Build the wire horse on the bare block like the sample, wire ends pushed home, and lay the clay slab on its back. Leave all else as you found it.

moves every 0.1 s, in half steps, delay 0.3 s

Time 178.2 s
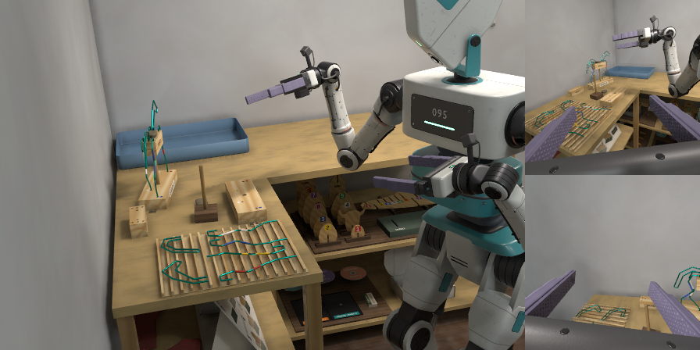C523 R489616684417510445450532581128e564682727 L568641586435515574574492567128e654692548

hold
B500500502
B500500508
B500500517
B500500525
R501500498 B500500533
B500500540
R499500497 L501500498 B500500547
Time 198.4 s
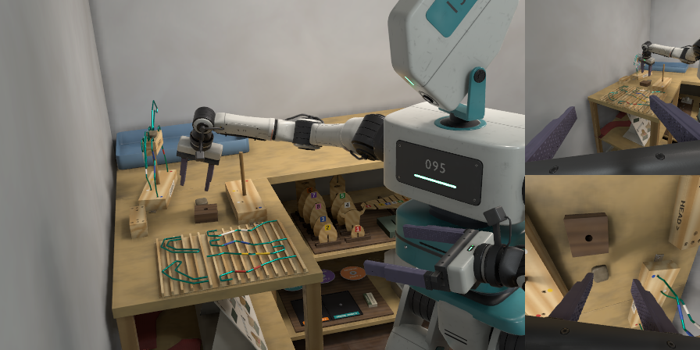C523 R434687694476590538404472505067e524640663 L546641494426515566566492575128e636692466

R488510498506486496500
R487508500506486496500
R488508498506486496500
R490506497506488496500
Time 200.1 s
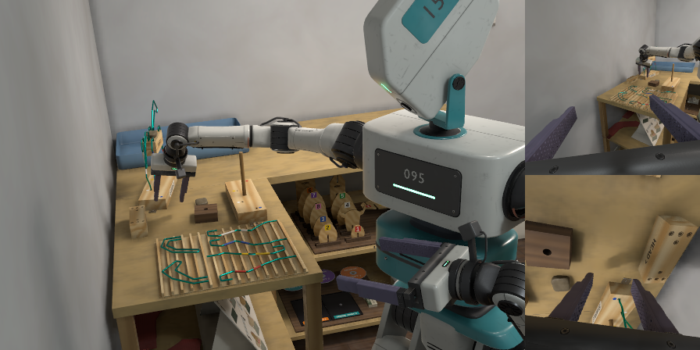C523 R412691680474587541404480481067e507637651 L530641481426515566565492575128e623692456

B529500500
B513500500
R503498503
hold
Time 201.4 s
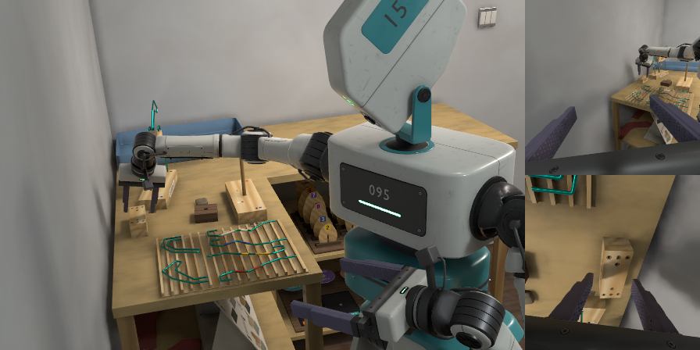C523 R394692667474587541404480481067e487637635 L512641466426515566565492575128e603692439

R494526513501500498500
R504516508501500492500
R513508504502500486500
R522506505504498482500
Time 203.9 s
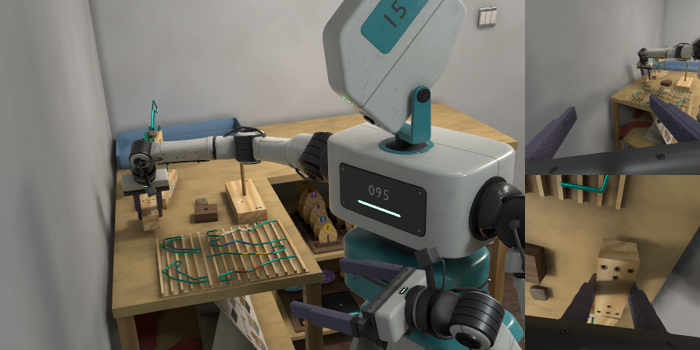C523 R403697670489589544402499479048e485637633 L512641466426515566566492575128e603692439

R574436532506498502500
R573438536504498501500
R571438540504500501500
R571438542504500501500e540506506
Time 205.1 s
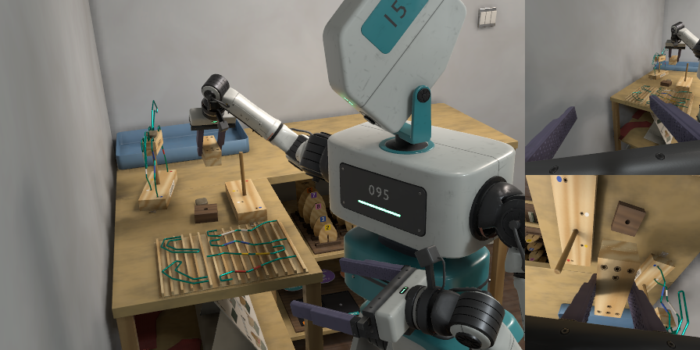C523 R451657691481585549403493476048e520646643 L512641466426515566566492575128e603692439

R538506512498502493500e517500499
R531512508497504495500
R525514506496504494500
R522516505496502494500
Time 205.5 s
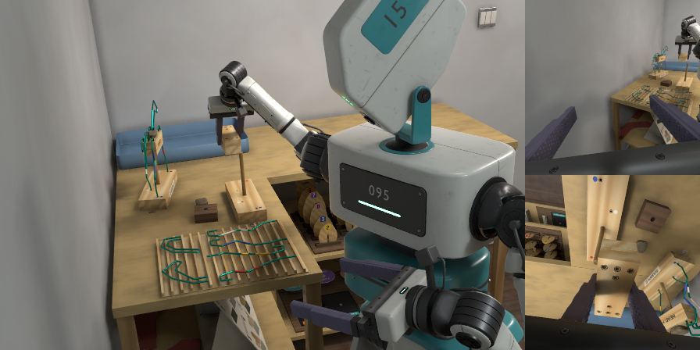C523 R465653697486587547403496478048e526645643 L512641466426515566566492575128e603692439

R516512503
hold
hold
hold
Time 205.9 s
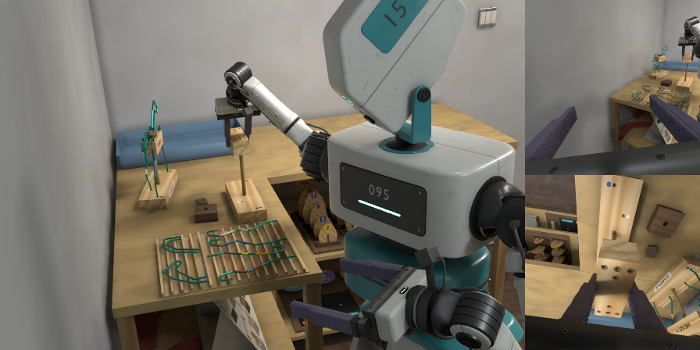C523 R471656699491589545402500480048e529645643 L512641466426515566565492575128e603692439

hold
R499502502498502499500
R501506503
R501508503
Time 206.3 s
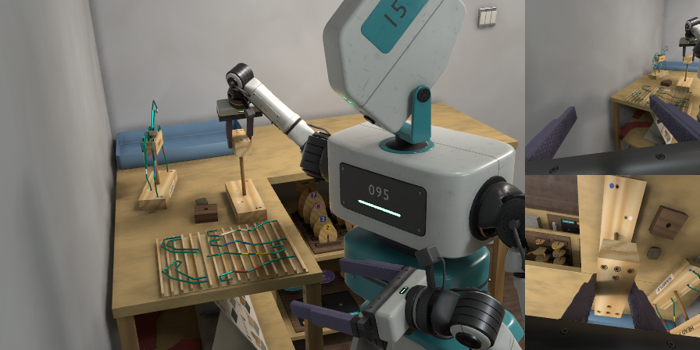C523 R472657699491589545402500480048e529646643 L512641466426515566565492575128e603692439

R500508500
R500508500
R500508500
R500508500
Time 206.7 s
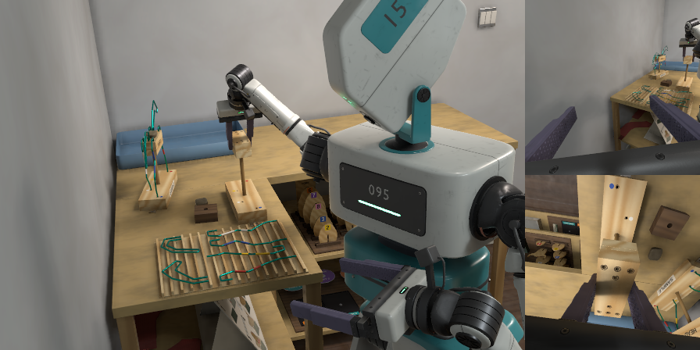C523 R472658699492589544402500481048e529646643 L512641467426515566565492575128e603692439

R501510498
R501514498
R500516500
R500514500
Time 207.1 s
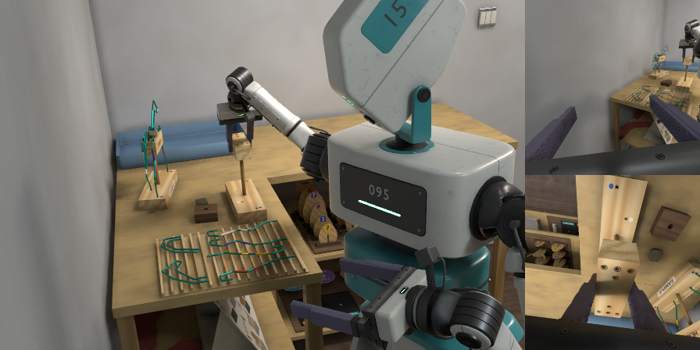C523 R472660699492589544402500481048e530647643 L512641466426515566565492575128e603692439

R500512500
R500508500
hold
hold
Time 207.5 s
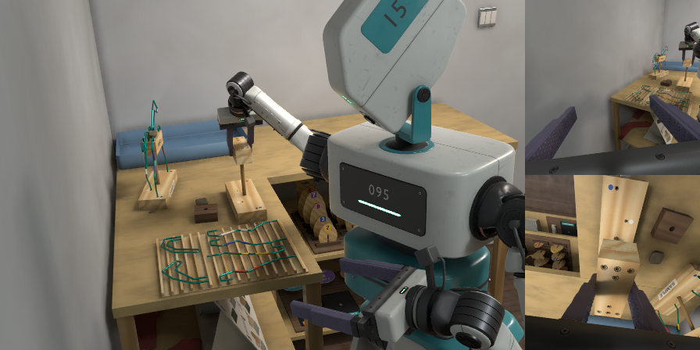C523 R472663699492589544402500481048e531648642 L512641466426515566565492575128e603692439

R500504500500500500522
hold
hold
hold
hold
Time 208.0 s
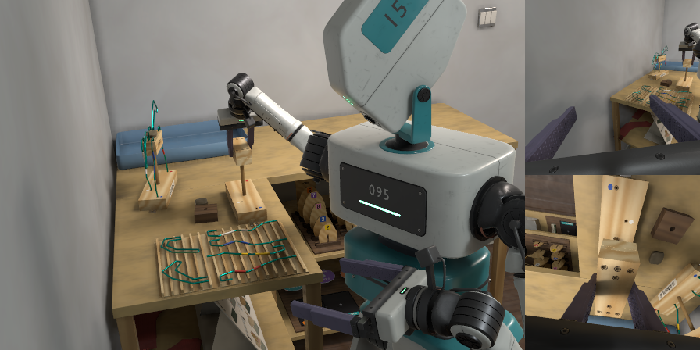C523 R472664699491589545402500481048e532649642 L512641466426515566565492575128e603692439

hold
R501496498
R502482492e493498502
R503466484
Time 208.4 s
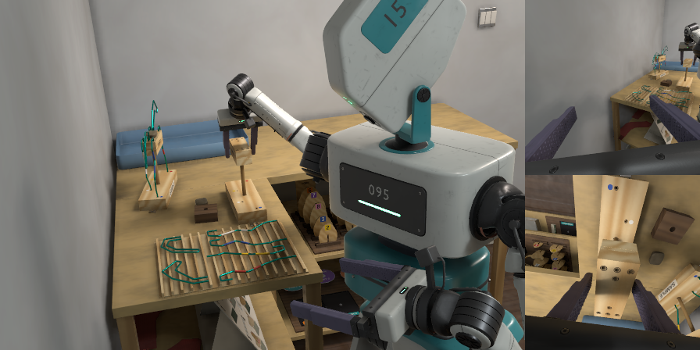C523 R472664699491589544402500481070e532649642 L512641466426515566565492575128e603692439

R499452477501496503500e504476508
R492444472503492505500e516464509
R481448469507486511500
R465458464510478516460
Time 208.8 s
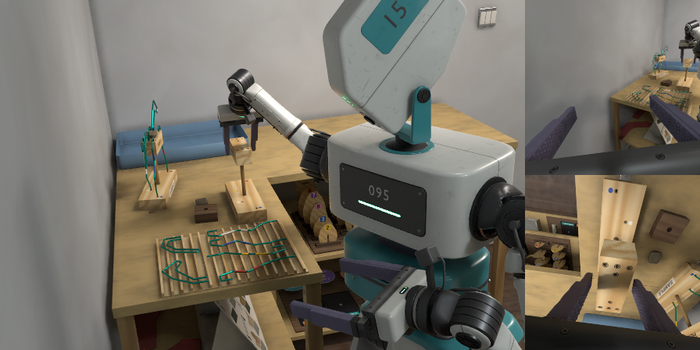C523 R473659697491589544402500481070e531648642 L512641466426515566565492575128e603692439

R457474459510472516460
R453488451508468513460
R452504440506464508500e501530490
R453520430503462503460e497532489
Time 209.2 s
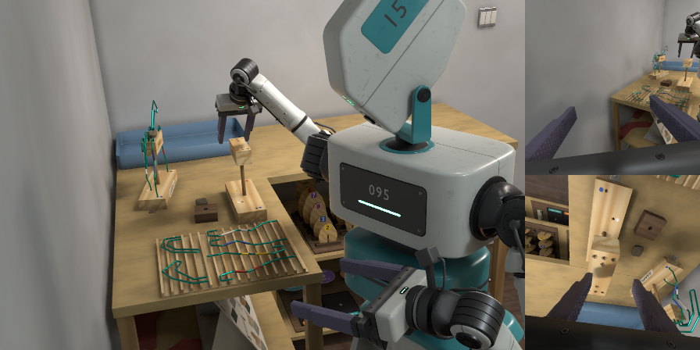C523 R467649689477585547406492467070e533645643 L512641466426515566565492575128e603692439

R459536420499464497500e499530489
R463546413496466494500e499526489
R469552406493468489500e496520492
R477556402492470485500e491514495
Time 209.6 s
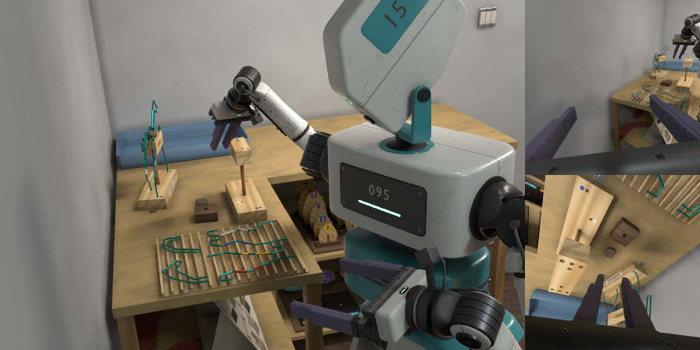C523 R457651675461582542418490443030e534651641 L512641466426515566565492575128e603692439

R483558402492470480500e486510498
R487558401492472480500
R490556400490474478500
R492556401490476478500
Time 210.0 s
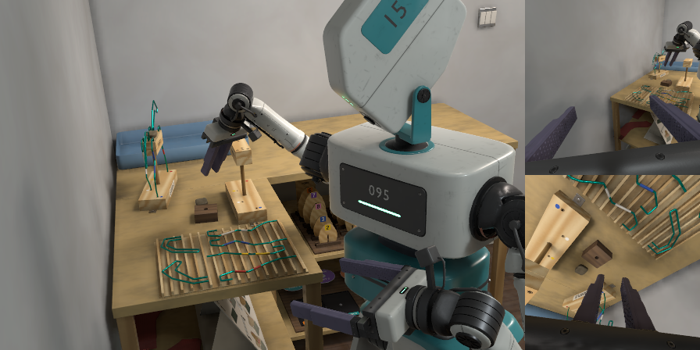C523 R451663654460587529433494426028e533655639 L512641466426515566565492575128e603692439

R494556401490476478500
R496554400490474478500
R496552400491474476500
R498552401491474476500
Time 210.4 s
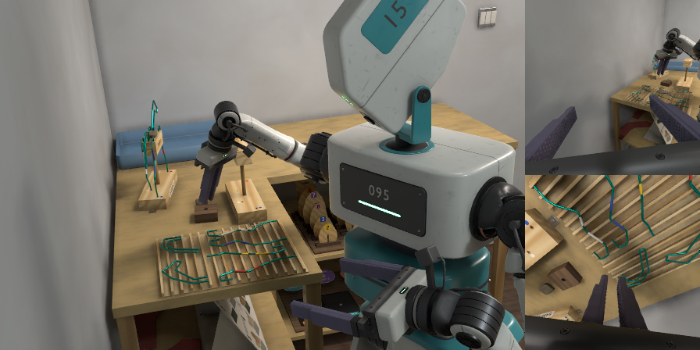C523 R449675633470594517448499414017e528655639 L512641466426515566565492575128e603692439

R499550405490476478500
R501546412492478480500
R500538427493480483500
R501530439494484486500
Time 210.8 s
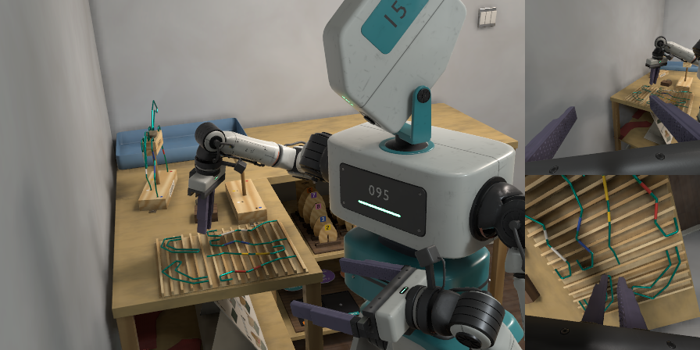C523 R448687611485599507466502406017e519653640 L512641466426515566565492575128e603692439

R501522452495488490500
R501516463496492492500
R500510479496496494500
hold
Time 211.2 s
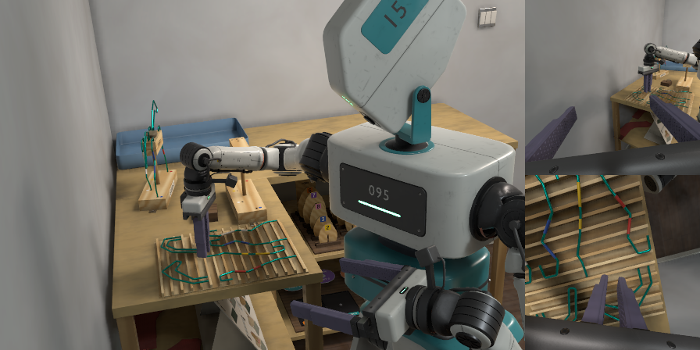C523 R449695595497600502479501402017e508649640 L512641466426515566565492575128e603692439

hold
hold
B495500500
B483500500
